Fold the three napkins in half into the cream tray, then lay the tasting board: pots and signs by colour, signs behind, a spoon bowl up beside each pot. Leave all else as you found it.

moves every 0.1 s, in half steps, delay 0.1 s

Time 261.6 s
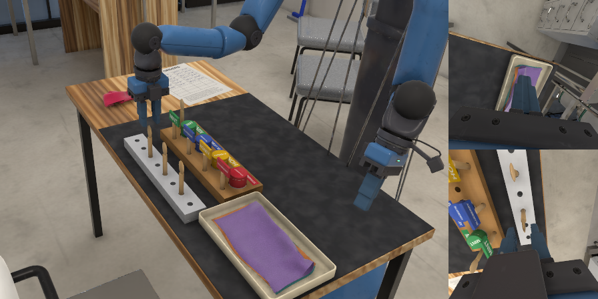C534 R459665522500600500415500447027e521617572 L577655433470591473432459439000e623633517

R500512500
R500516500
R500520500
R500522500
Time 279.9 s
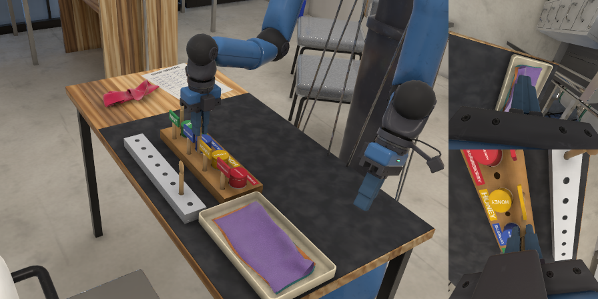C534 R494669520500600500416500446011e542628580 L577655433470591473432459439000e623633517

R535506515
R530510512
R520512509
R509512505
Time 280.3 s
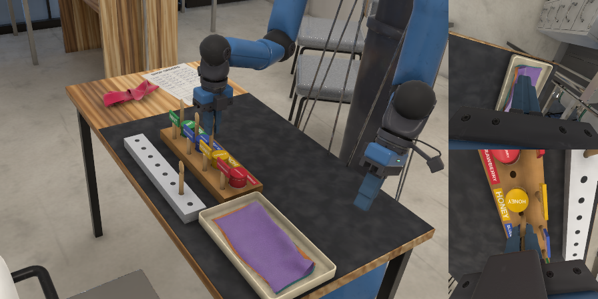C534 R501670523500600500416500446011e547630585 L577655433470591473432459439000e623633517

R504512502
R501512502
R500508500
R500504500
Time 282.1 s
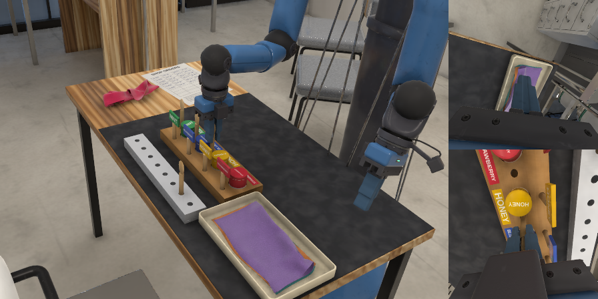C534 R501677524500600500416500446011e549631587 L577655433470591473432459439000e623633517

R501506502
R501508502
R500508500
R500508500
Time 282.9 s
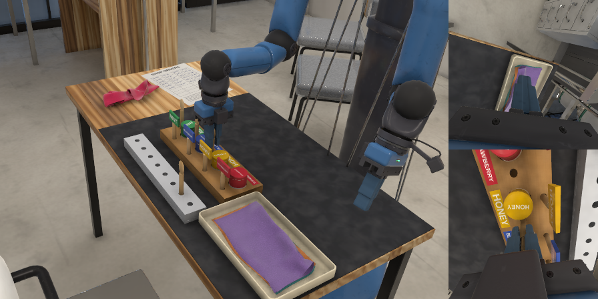C534 R501681524500600500416500446011e549631587 L577655433470591473432459439000e623633517

hold
hold
R500502500500500500516
hold
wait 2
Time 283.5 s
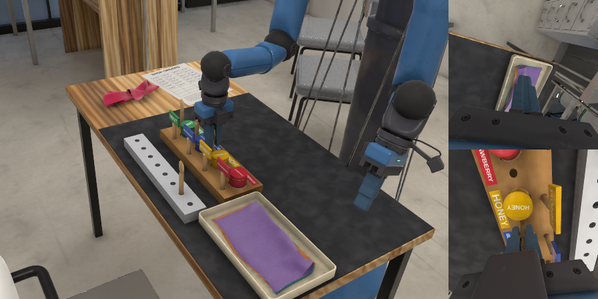C534 R501681524500600500416500446015e549631587 L578655433470591473432459439000e623633517

hold
hold
hold
hold
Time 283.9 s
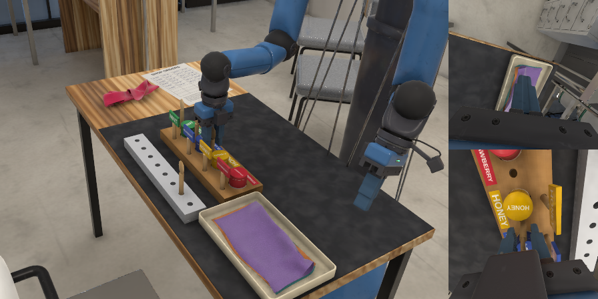C534 R501681524500600500416500446027e549631588 L577655433470591473432459439000e623633517

R500498500
R500494500
R500488500
R502482499500502500500
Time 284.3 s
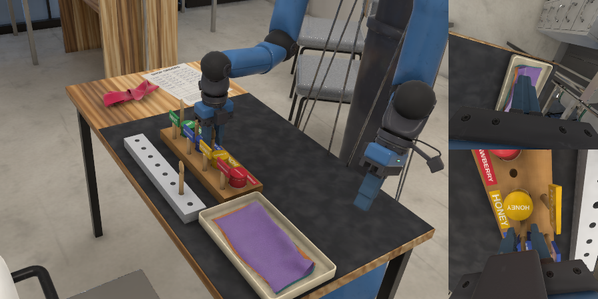C534 R501681524500600500416500446027e549631588 L577655433470591473432459439000e623633517

R505476496
R505472491
R510470484
R515470478
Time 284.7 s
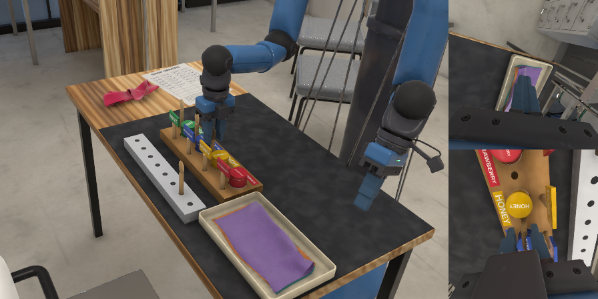C534 R502676523500600500415500447027e549631587 L577655433470591473432459439000e623633517

R519472469
R518476465
R509482460
R497488454
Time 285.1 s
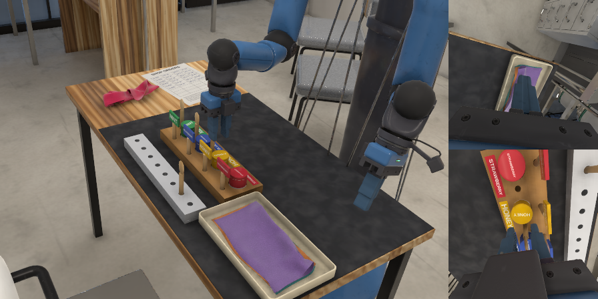C534 R506670517500600500415500447027e547629582 L577655433470591473432459439000e623633517

R484492448
R476492445
R471488441
R470486442498500501500
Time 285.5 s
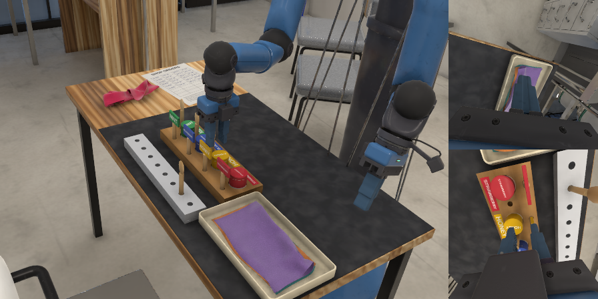C534 R503668505500600500415501447027e543625572 L577655433470591473432459439000e623633517

R467486442
R464486445
R460490453
R460494463
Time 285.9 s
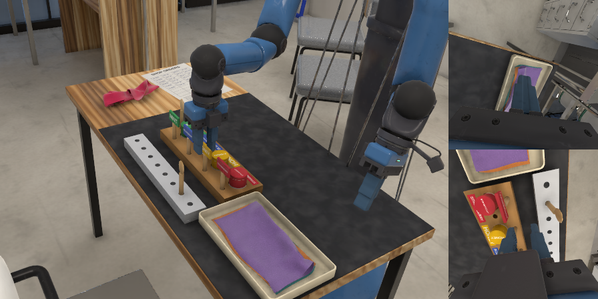C534 R496665492500600500415500447027e536618560 L577655433470591473432459439000e623633517

R462496469
R464498475
R471500482
R478500489
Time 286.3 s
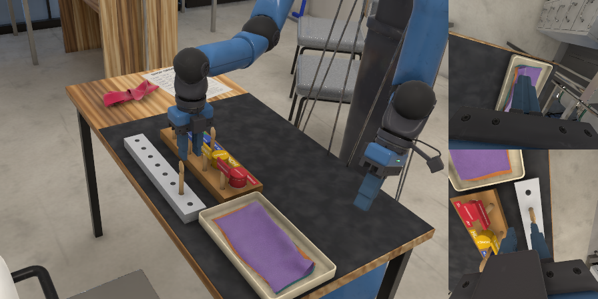C534 R487664485500600500415500447027e529610553 L577655433470591473432459439000e623633517

R487500493
R492502496
hold
hold
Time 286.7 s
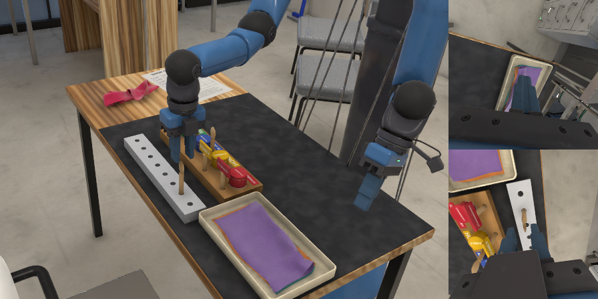C534 R484665483500600500415500447027e527607550 L577655433470591473432459439000e623633517

R500498500
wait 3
R500502500
R500506500
R500512500
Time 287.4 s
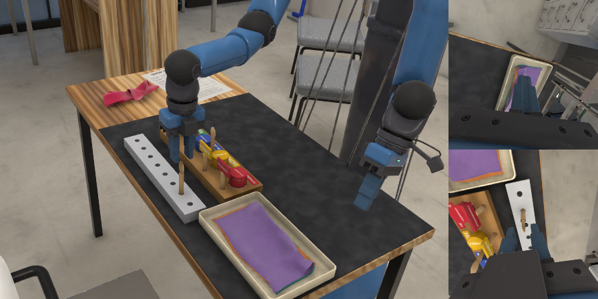C534 R483665483500600500415500447027e527607550 L577655433470591473432459439000e623633517

R501518502
R501522502
R500522500
R502522499
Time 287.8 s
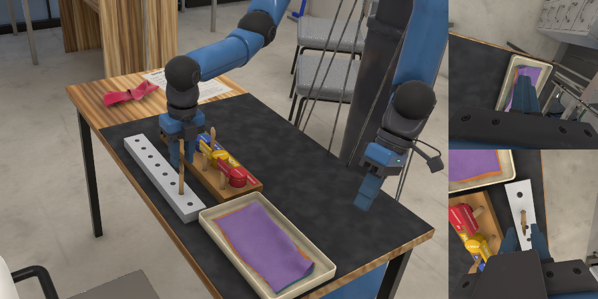C534 R483669483500600500415500447027e527607550 L577655433470591473432459439000e623633517

R502522499
R500522500500498500500
R500522500
R501524502
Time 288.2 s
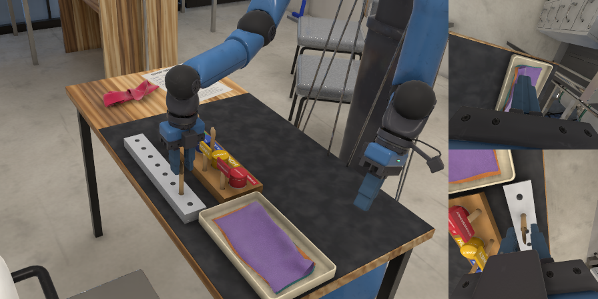C534 R483674483500600500415500447027e526606550 L577655433470591473432459439000e623633517

R501522502
R500520500
R500518500
R500514500
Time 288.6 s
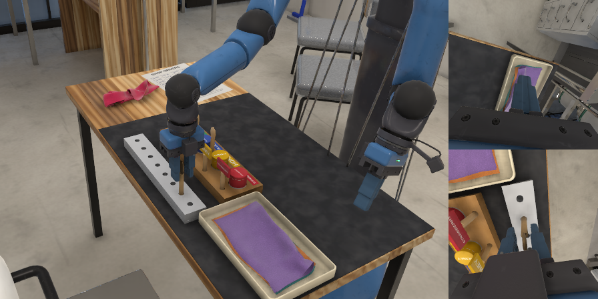C534 R484679483500600500416500446027e526605549 L577655433470591473432459439000e623633517

R499508498500500500500
hold
hold
R501500502
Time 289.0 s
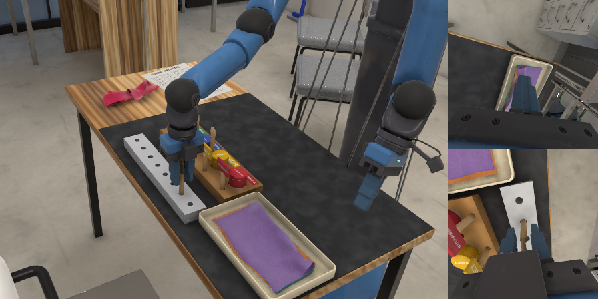C534 R483681483500600500416500446027e526604548 L577655433470591473432459439000e623633517

hold
R501500502500500500495
hold
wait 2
R500498500500500500495
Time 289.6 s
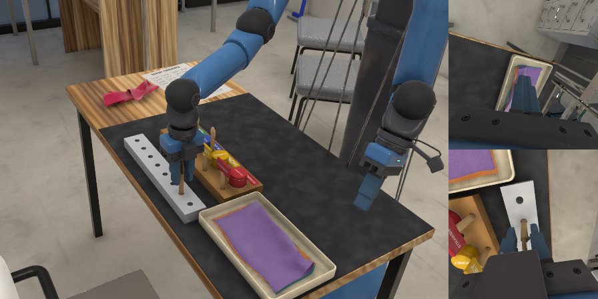C534 R484681483500600500416500446022e526605549 L577655433470591473432459439000e623633517

hold
R500500500500500500495
R500500500
R500500500500500500497
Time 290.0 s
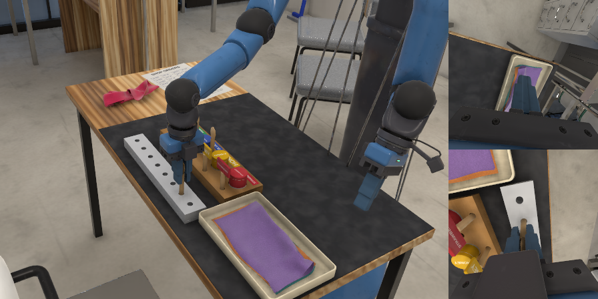C534 R484681483500600500416500446012e526605549 L577655433470591473432459439000e623633517

hold
R500500500500500500497
R500500500500500500497
R500500500500500500497
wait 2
R500498500
R500496500
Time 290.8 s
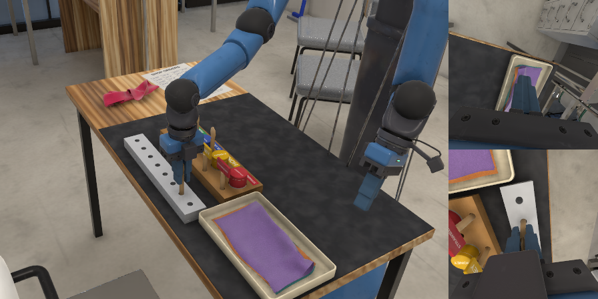C534 R483681483500600500416500446011e526604548 L577655433470591473432459439000e623633517

R501492502
R501488502
R500484500
R500480500500500500497
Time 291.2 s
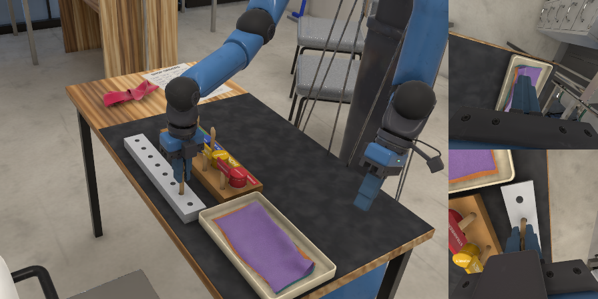C534 R484680483500600500416500446011e526605549 L577655433470591473432459439000e623633517

R500478500
R500480500
R502480503
R507478505
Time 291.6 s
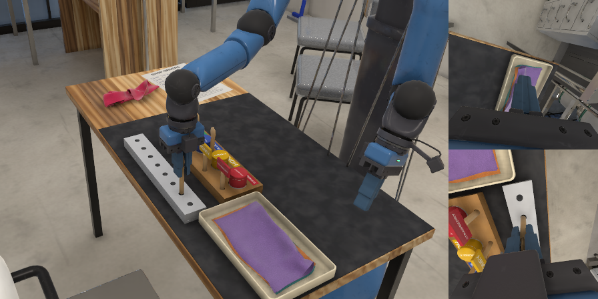C534 R483675483500600500416500446011e526606550 L577655433470591473432459439000e623633517

R517478512
R525478518
R530484528
R532490533
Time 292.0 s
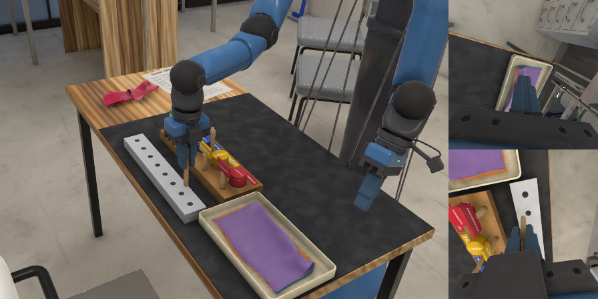C534 R487670485500600500415500447011e529610553 L577655433470591473432460439000e623633517

R536496538
R540498540
R543498538
R543498532
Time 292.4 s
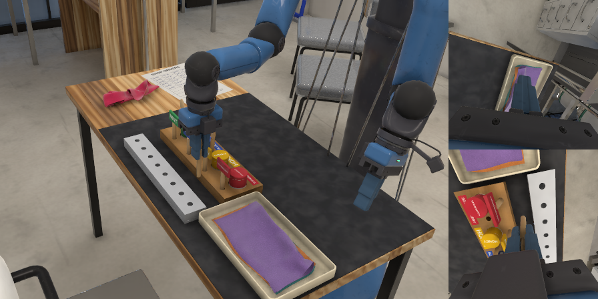C534 R495669494500600500416500446011e536619562 L577655433470591473432459439000e623633517

R545500531
R545502528
R543502525
R541502519
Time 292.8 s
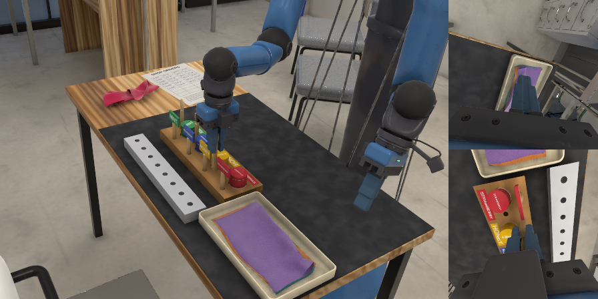C534 R505669501500600500415500447011e543624570 L577655433470591473432459439000e623633517

R535506515
R530510512
R518512506
R508512504
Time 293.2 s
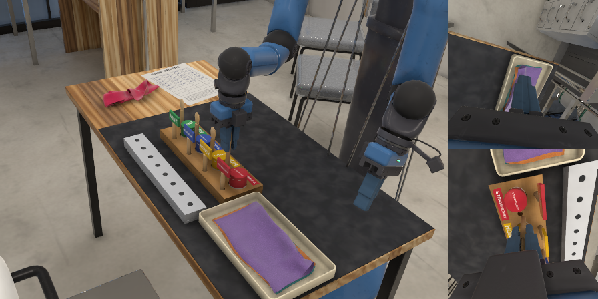C534 R513670504500600500416500446011e547627575 L577655433470591473432459439000e623633517

R504512502
R501512502
R501508502
R500504500
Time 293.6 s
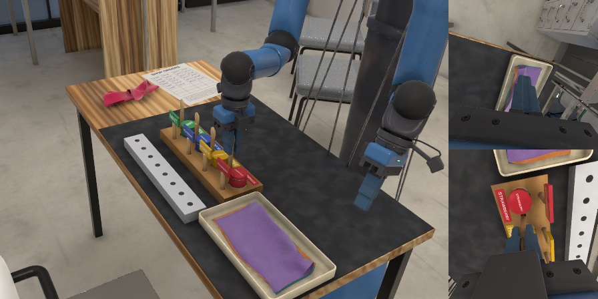C534 R514673505500600500416500446011e548628576 L577655433470591473432459439000e623633517

R500502500
hold
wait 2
R498502501
R498504501
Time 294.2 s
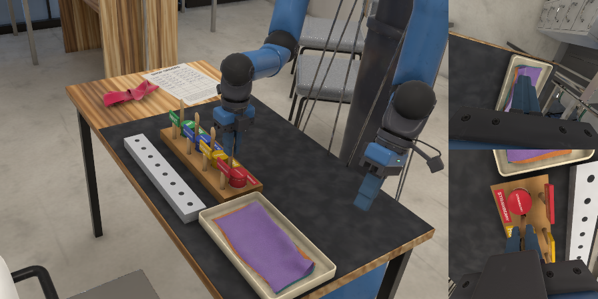C534 R514674505500600500416500446011e548628576 L577655433470591473432459439000e623633517

R500506500
R500508500
R500508500
R500508500
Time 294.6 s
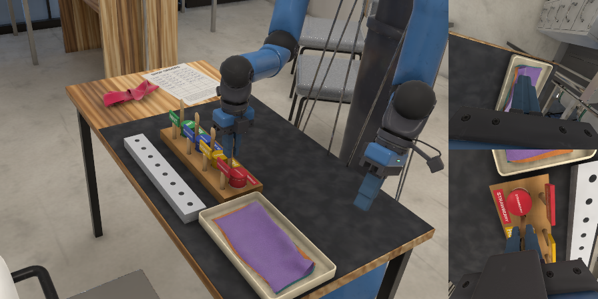C534 R514675505500600500416500446011e548628576 L577655433470591473432459439000e623633517

R500508500
R501508502
R501508502
R500506500
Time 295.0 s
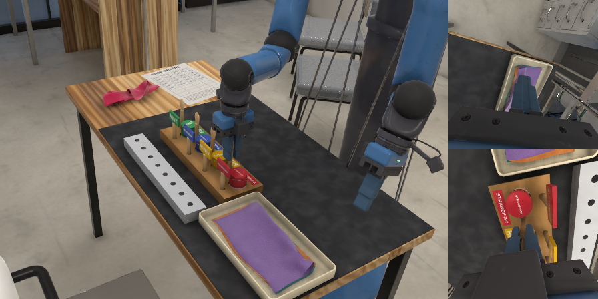C534 R514677505500600500416500446011e548628576 L577655433470591473432459439000e623633517

R500506500
R500508500
R500508500
R500506500
